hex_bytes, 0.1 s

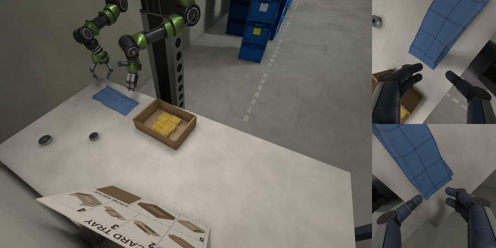R -525 593 907, -20 95 -26, -85 -29 -43, 44, tips 0 -31 146, 12 30 147, -12 30 147. L -312 593 803, -19 93 -30, 6 32 95, 44, tips 0 31 146, 12 -30 147, -12 -30 147. Base. Camera 693, -1 76 66, 100 2 0

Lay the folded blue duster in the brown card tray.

84884A81682E7EA8D7A2D8007F08008008008008008118018267FA7FE7CB7EF727A2D8008008008007EF801800800800800800800
